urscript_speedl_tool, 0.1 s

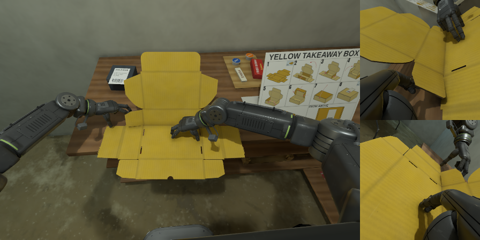R 22 588 353, -3 100 2, -99 -4 17, 81, tips 13 -11 103, 20 89 104, 6 91 105, -8 34 56, -18 33 50. L -249 567 428, 24 97 9, -83 25 -50, 81, tips 13 9 104, 20 -87 105, 5 -88 105, -8 -33 56, -17 -32 51. Base. Head -5 53. Camera 1420, 0 80 60, 100 0 0

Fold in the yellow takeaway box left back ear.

speedl(in_tool([0.005, 0.004, -0.002, 0.00, 0.00, 0.00]), a=5) # right
rq_move(22) # right
set_thumb([-0.006, -0.011, -0.009]) # right
set_index([0.000, 0.000, 0.000]) # right
set_middle([0.000, 0.000, 0.000]) # right
set_ring([0.000, 0.000, 0.000]) # right
set_little([0.000, 0.000, 0.000]) # right
speedl(in_tool([0.145, 0.005, -0.031, -0.12, -0.14, -0.07]), a=5) # left
rq_move(0) # left
set_thumb([0.000, 0.000, 0.000]) # left
set_index([0.000, 0.000, 0.000]) # left
set_middle([0.000, 0.000, 0.000]) # left
set_ring([0.000, 0.000, 0.000]) # left
set_little([0.000, 0.000, 0.000]) # left
set_base([0.000, 0.000, 0.00])
set_head([0.00, 0.00])
